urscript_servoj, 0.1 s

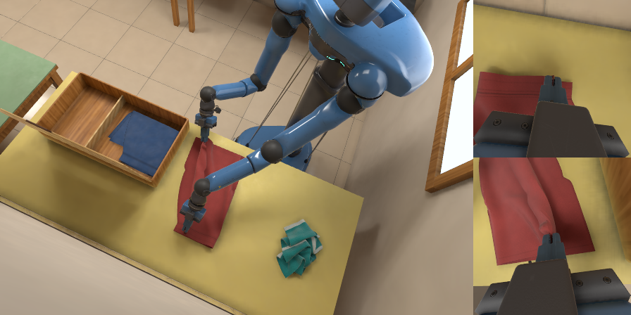R joints 0 5 111 32 -88 -21, 539 -101 78, 40 52 -75, 53 -80 -28, 4. L joints -6 51 36 -30 -53 47, 827 229 77, 59 34 -73, 50 -87 0, 3. Torso joints 657. Base. Camera 861 463 1403, -28 -28 -92, -83 54 9
servoj([0.0052, 0.0844, 1.9335, 0.5502, -1.5386, -0.3681]) # right
rq_move(244) # right
servoj([-0.1017, 0.8825, 0.6199, -0.5225, -0.9219, 0.8210]) # left
rq_move(246) # left
set_torso([0.657])
set_base([0.000, 0.000, 0.0000])

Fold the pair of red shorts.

servoj([0.0070, 0.0841, 1.9337, 0.5503, -1.5399, -0.3691]) # right
rq_move(255) # right
servoj([-0.1020, 0.8829, 0.6205, -0.5232, -0.9228, 0.8213]) # left
rq_move(255) # left
set_base([0.000, 0.000, -0.0002])
